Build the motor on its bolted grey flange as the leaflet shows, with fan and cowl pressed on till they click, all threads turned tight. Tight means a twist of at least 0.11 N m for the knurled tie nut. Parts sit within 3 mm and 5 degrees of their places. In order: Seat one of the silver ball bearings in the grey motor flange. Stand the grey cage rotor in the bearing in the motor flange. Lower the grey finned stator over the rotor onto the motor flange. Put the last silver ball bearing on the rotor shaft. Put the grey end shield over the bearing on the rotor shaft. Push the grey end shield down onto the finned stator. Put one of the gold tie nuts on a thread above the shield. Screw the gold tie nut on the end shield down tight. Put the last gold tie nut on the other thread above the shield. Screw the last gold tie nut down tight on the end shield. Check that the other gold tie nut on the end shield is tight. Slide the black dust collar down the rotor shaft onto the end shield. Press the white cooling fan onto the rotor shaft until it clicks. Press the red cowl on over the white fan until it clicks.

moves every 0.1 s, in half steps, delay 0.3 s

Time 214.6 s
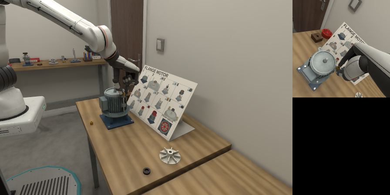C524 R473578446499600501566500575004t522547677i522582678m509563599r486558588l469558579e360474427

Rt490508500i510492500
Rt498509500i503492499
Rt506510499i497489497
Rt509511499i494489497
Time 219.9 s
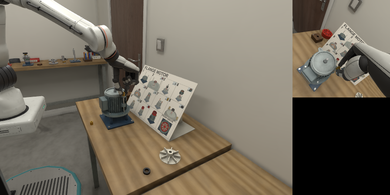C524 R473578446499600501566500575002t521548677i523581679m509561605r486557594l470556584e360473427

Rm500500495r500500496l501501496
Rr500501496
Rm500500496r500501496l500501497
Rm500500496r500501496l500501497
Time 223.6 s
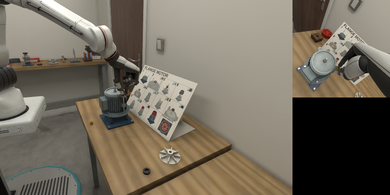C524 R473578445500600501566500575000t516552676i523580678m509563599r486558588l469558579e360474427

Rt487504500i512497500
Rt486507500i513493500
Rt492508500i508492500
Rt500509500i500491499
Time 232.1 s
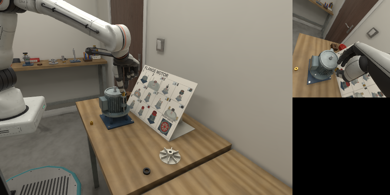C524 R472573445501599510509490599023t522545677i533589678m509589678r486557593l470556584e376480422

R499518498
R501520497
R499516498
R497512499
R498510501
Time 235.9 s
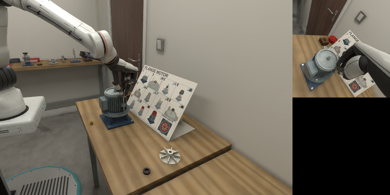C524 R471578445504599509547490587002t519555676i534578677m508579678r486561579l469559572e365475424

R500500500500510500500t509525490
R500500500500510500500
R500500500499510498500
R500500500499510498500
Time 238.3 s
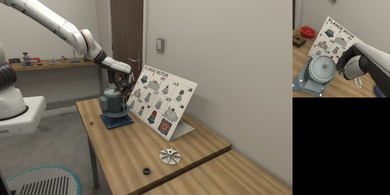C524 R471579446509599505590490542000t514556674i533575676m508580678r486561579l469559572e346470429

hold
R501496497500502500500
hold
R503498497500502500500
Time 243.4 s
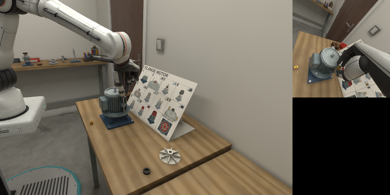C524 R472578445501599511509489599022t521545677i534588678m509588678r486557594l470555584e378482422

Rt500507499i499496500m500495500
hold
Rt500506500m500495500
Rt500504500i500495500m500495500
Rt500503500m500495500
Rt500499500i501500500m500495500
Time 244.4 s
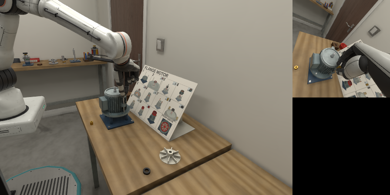C524 R472578445501599511509489599009t521552677i534583678m509581678r486557594l470555584e378482422

Rt502526490i498489496r500500496l501501496
Rm500488494r500500496
Rr500501496l501501497
Rr500501496l500501497
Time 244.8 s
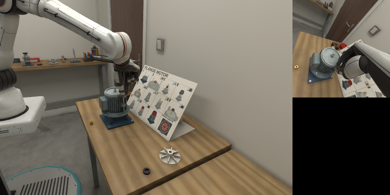C524 R472578445501599511509489599003t522555676i533581677m508580677r486557590l470556580e378482422

hold
Rt502525490r500501496l500501497
hold
R496500501500506500500r500501497l500501497
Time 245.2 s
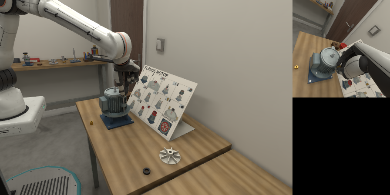C524 R472578445501599511509489599003t522555676i534581677m509580677r486558585l470558577e378482422

R496500501500518500500
R496500501500526500500i498491497r499502498
R496498501499528498500
R496498501499528498500
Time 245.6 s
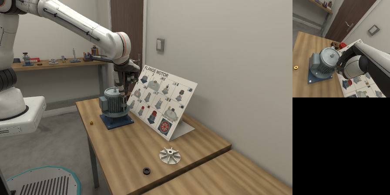C524 R472578445501599511511489599003t522555676i534580677m509580678r486558581l469559573e378482422

R496500501499530498500
R496498501499530498500
R497498503499530498500t506525490m499486493r500501499
R499498503499528498500t507521492i498494498m499487494
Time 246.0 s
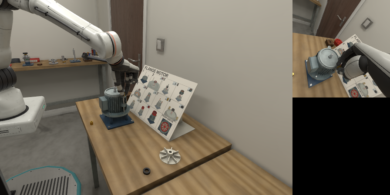C524 R472578445503599510532489594003t519556676i534580677m509580678r486560580l469559572e371478423

R498498501499528498500t508523491i498494498m499486493
R498498501499528498500t508525491i498493498m499485493
R498498501500530500500t509525491
R500498500500530500500m499484492
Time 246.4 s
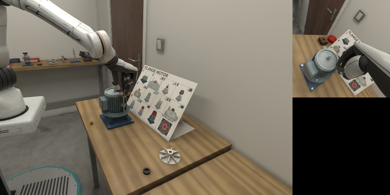C524 R471578445505599509552490585003t518556676i534579677m509581678r486561579l469559572e364475425

R500498500499530498500
R500498500499530498500
R500498500499528498500
R500498500499524498500t512525490
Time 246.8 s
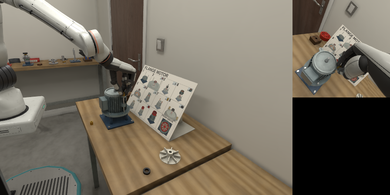C524 R471578445506599508569490572002t517556676i534578677m510581678r486561579l469559572e357473426

R500498500499518498500
R500498500499512498500
R502498499500510500500
R502498499500510500500t514525491i498495498m498483491
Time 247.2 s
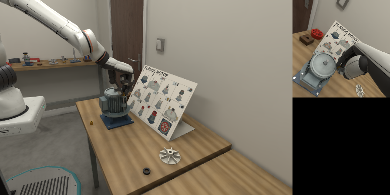C524 R471578445508599506581490557002t516556675i534577677m510581678r486561579l469559572e350471428

R502498499500510500500
R500500500500498500500
Rt515525490
hold
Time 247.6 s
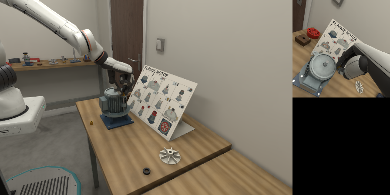C524 R471578445509599506585490552002t517556675i534577677m509581678r486561579l469559572e348471429

hold
Rt516525490i497494497
R500500500
hold
R500498500
Rt517525490
Rt510520492i498495498m499486493
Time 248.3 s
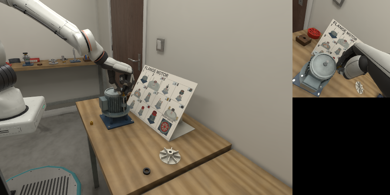C524 R471578445509599506584490553002t517557675i533578676m509581678r486561579l469559572e348471429

Rt500508498i500498500m500495498
Rt492499500i500501500m501500500
Rt493498500i500502500m501501500
Rt494498500i500503500m500501500
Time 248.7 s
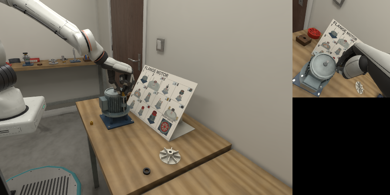C524 R471578445508599506584490553001t526557676i533578676m508581678r486561579l469559572e348471429

Rt497499499i500503500m500502499
Rt499495499i500505500m500505499r500499501l500499501
Rt501490500i500510501m500508500r500499505l500498505
Ri500510501r501498505l501496506
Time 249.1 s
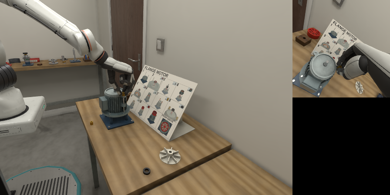C524 R471578445508599506585490552007t520553676i534581677m509583678r486561579l469559572e348471429

Rt502495501i500505501m500502501r501498509l501498507
Ri500499500r500499506
Ri500497500r499500505l501500503
Rr499500503l501500502
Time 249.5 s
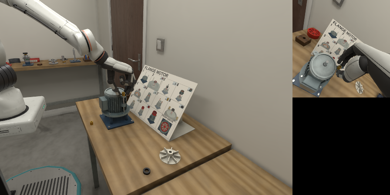C524 R471578445509599506585490552026t520544676i534592678m509591678r486559584l469556577e348471429

R498490501r499500503l500500502
R498478501r500500503l500500503
R499472498
R499472498r500499502
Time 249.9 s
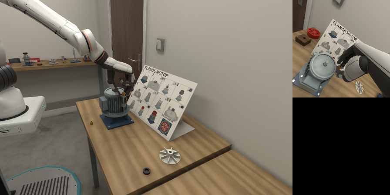C524 R471578445508599506585490552024t521544677i534589678m509590678r486558591l470556581e348471429

R499482498l501500501
hold
hold
hold
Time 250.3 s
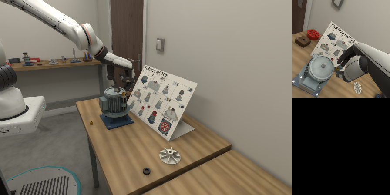C524 R471573445509599506584489552024t521544677i534589678m509590678r486557594l469556584e346470429

hold
Rt500499500i500503501m500499499
Rt500488503i499516504m499492495
Rt500467503i495536504m498474469
Rt500451500i491548499m499474446
Rt501457497i492541495m500484442
Rt501472495i495524495m501499463
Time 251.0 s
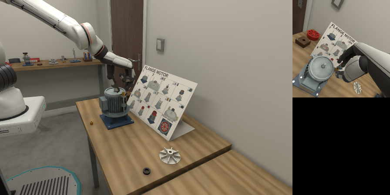C524 R471573445508599506584490552028t521541677i534594679m508587677r486557594l470556585e346470429

Ri496509497m502499486
Ri497502499m501500493
hold
Rt500499500
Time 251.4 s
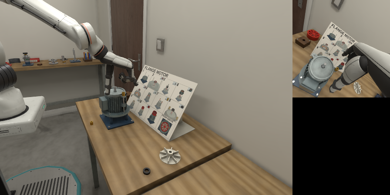C524 R471573445508599506585490552096t522487676i524648677m508562610r486557594l470556585e346470429

hold
Rt500503501i500499500
R496492499500502500500t500512502i500494502
R492484501500506500500i500490501
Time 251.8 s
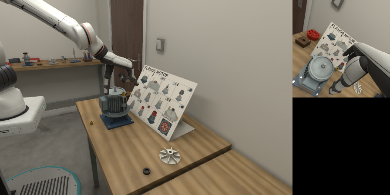C524 R471573445508599506584490552099t522484675i522648676m509561606r486557594l470556585e346470429

R479480501500516500500t500513500i500489500
R466486499499530503500t500510499i500490499
R464492500499536503500t499510500i499489500
R470500500499532503500t499511500i499487500
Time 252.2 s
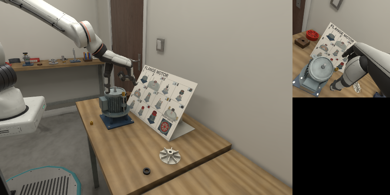C524 R470571445509599506586490551085t522494677i522641679m509562606r486557594l470556585e344470429

R477502500499530503500t500513500i500487500
R479504501498528501500i500489500
R479502501498526501500t500510500i500488500
R481504500499528503500t500510500i500488500
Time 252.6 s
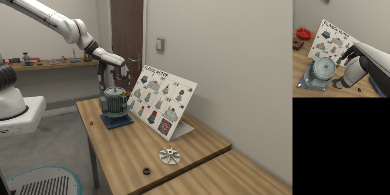C524 R464570445508600504595491529065t521507677i521625678m509562606r486557594l470556585e333469430

R483504500499528503500t500510500i500488500
R483504500499526503500t500509500i500488500
R483504500501528502500t500509500i500489500
R481506500501532502500t500510500i500495500
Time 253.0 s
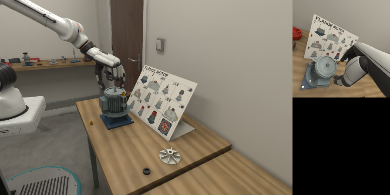C524 R459571445508600502599492508043t521521677i521609678m509561606r486557594l470556585e326470430

R478508499499536503500t500500499
R478506499499540504500t501506499i501491498m500500498r500500498l500500499
R476508498499546504500t500503500i500497500m500501500r500500499l500499500
R472512499499556504500t500503500r500501500l500500501
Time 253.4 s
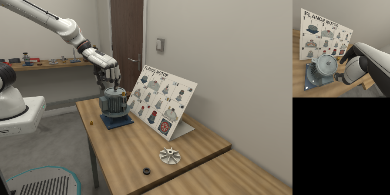C524 R455572445507600500599493487025t521532677i522597678m509561605r486557594l470556585e323470428

R466514499501562504500t499502501r500500501l500500501
R466516499502562506500t500506499i500493498m500500499r500500499l501501499
R463520498502562506500t501515497i502484496m500500495r500500496l501501496
R463524498502562506500t500502500i500498500m500500501r500501500l501500500
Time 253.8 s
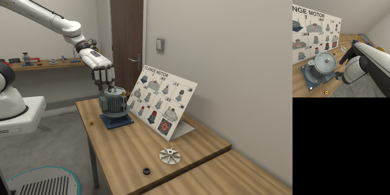C524 R449574445505600498585495448020t522536676i522594678m509562605r486557594l469555585e325470427

R457530498502560506500t500496501i499507502r500500502
R453540498505556507500t499492502m500500503
R447562499504540505500m500500501l500500501
R440586498
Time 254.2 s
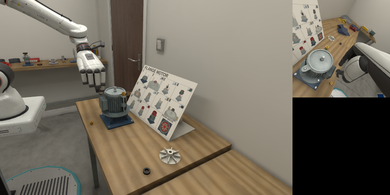C524 R441578444503600499553498415008t522544675i523587677m509562603r486557592l470556583e332469430

R444600498
R459598497
R478584499
R489570500
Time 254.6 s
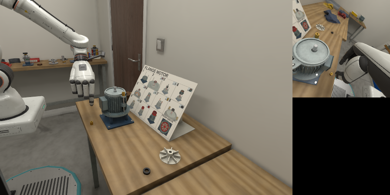C524 R431590444501600500532499405018t521538677i522593678m509562606r486557594l470556585e338469433

R493550498
R495532498
R499516498
hold
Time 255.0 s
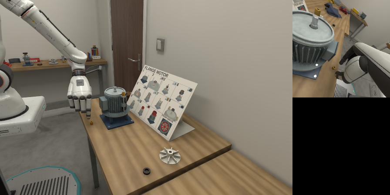C524 R425611444500600500532500405018t521538677i522594678m509562606r486557594l470556585e347471438

R500500500
hold
hold
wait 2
R501500497
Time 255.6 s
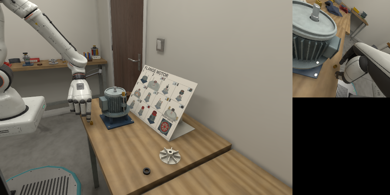C524 R425614444500600500532500405018t521538677i522594678m509562606r486557594l470556585e350471440

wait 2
R499498498
R501500497500502500500
R503504497
R507506495
R507506495
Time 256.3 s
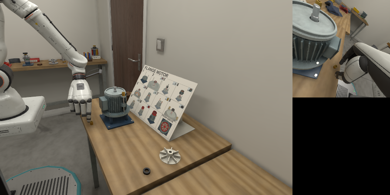C524 R425614443500600500532500405018t521538677i522594678m509562606r486557594l470556585e350471440

R507506495
R506506494
R506506494
R505508496
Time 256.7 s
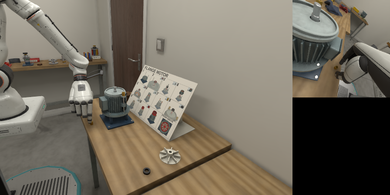C524 R426615443500600500531500405018t521538677i522594678m509562606r486557594l470556585e352472441

R504508499
R499508498
R499510498
R499512498
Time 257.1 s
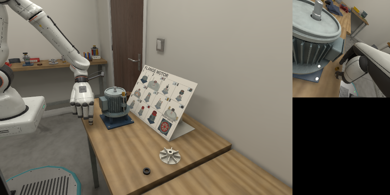C524 R428617442500600500532500405018t521538677i522594678m509562606r486557594l470556585e355473441

R500510500
R498508501
R497510499
R499510498
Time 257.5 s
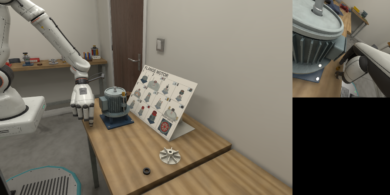C524 R428620442500600500531500405018t521538677i522594678m509562606r486557594l470556585e357473442

R500498500
Ri499502500
R499500498
hold
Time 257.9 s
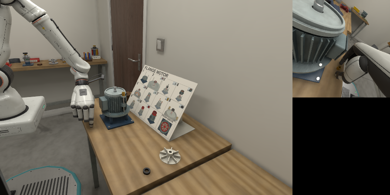C524 R428621442500600500532500405018t521538677i522593678m509562606r486557594l470556585e358474443

Ri500501500
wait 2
R499498498
R499496498
hold
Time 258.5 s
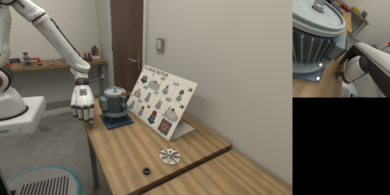C524 R428621442500600500531500405018t521538677i522594678m509562606r486557594l470556585e358474443

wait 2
Rt500505500i500496500
hold
Rt500505500i500496500
Rt500504500i500496500
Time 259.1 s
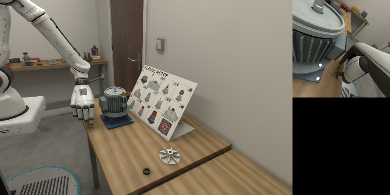C524 R428621442500600500531500405018t521538677i522594678m509562606r486557594l470556585e357474443

Rt500504500i500496500
Rt500504500i500495500
Rt500504500i500495500
Rt500505500i501495500
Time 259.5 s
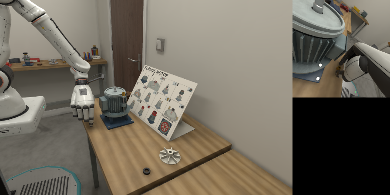C524 R428621442500600500531500405009t521545677i522589678m509562606r486557594l470556585e357474443

Rt500505500i501495500
Rt500501500i500499500
Rt500503499i500496499m500500499r500500499l500500499
Rt501507497i501492497m500500496r500500496l500500496
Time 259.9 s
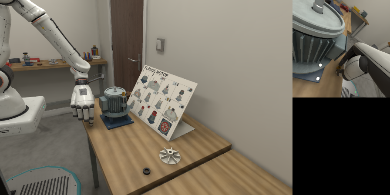C524 R428621442500600500531500405003t521549677i522584678m509562606r486557594l470556585e357474443

Rt501510497i502490497m500499495l501501496
Rm500500495r500500496l501501496
Rt501510497m500500495r500500496l501501496
Ri501491497m500500496r500500496
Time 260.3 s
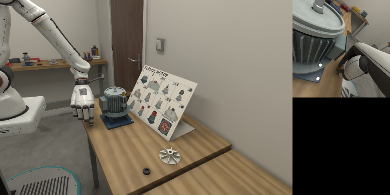C524 R428621442500600500531500405001t521550676i522582678m509562603r486557592l469556582e357474443

Rm500500496r500501496l501501497
Rm500500496r500501496l500501497
hold
R500492500m500500496r499501496l500501497
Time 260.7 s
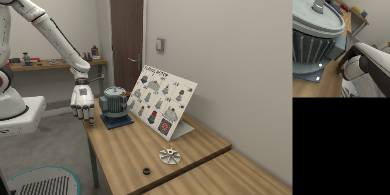C524 R428621442500600500531500405000t522551676i523582678m509562597r486557587l470557578e357474443

R498482501m500500496l500501497
R497466499
R499446498m500501497r500502498
R500424500
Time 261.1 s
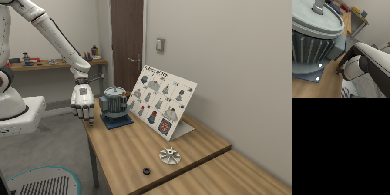C524 R428620442500600500531500405000t522550676i523582678m509562593r486558582l469558574e357473443

R503402503
R510388509
R517386517
R522400526499492503500
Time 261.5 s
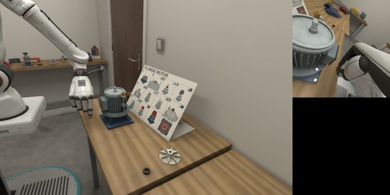C524 R428606442500600500531500405001t522550676i523582678m510563589r486560580l469559573e348471438

R527424529499472503500
R527446529498456501500
R527458529500446500500
R527468529502444499500
